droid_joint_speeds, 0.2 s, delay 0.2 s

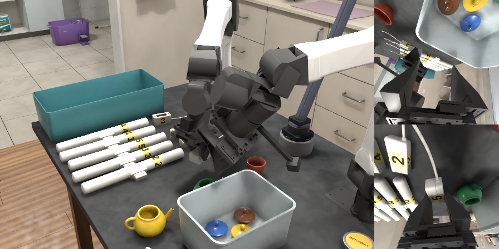R joints 47 19 96 53 97 28, 314 -34 59, 24 7 -97, -31 95 -1, 29. L joints 19 -3 103 55 60 -40, 349 137 153, 18 -58 -79, 92 39 -8, 75. Camera 771 695 629, -43 -76 -49, -87 49 0

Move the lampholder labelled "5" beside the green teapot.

[0.01, 0.07, 0.12, -0.24, 0.02, 0.01, 0.75, 0.00, 0.00, 0.00, 0.00, 0.00, 0.00, 0.00]
